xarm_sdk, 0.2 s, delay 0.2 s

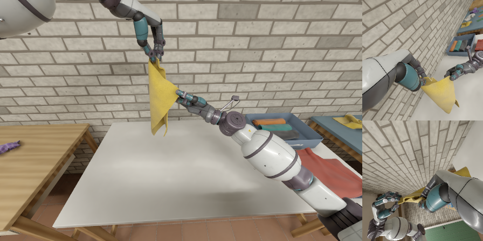R 644 11 1274, -17 75 63, 75 51 -41, 0, tips 21 46 153, 25 69 155, 9 55 81. L 671 94 1400, 12 -9 -99, -80 58 -15, 0, tips 21 -53 151, 30 -70 154, 6 -68 152. Base. Head 0 38. Camera 175 0 1503, 79 0 -62, 0 -100 0
right.set_servo_cartesian([643.5, 11.3, 1274.1, -32.8, -41.2, -32.7])
right.set_gripper_position(0)
right.move_thumb(20.9, 46.3, 152.7)
right.move_index(24.7, 69.0, 154.8)
right.move_middle(8.6, 55.3, 81.2)
left.set_servo_cartesian([671.2, 93.8, 1400.3, -171.3, 0.1, -126.2])
left.set_gripper_position(0)
left.move_thumb(21.3, -53.3, 150.5)
left.move_index(29.7, -70.2, 153.5)
left.move_middle(5.7, -67.9, 152.2)
base.move(0.0, 0.0, 0.0)
head.move(-0.1, 38.0)

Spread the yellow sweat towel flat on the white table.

right.set_servo_cartesian([642.9, -4.0, 1291.7, -49.0, -44.6, -21.3])
right.set_gripper_position(3)
right.move_thumb(21.7, 51.9, 151.1)
right.move_index(24.7, 64.0, 153.7)
right.move_middle(8.6, 55.3, 81.1)
left.set_servo_cartesian([673.2, 105.8, 1390.9, -170.6, 0.1, -127.2])
left.move_thumb(24.9, -76.9, 139.6)
left.move_index(29.1, -52.1, 145.9)
left.move_middle(6.2, -62.0, 149.2)
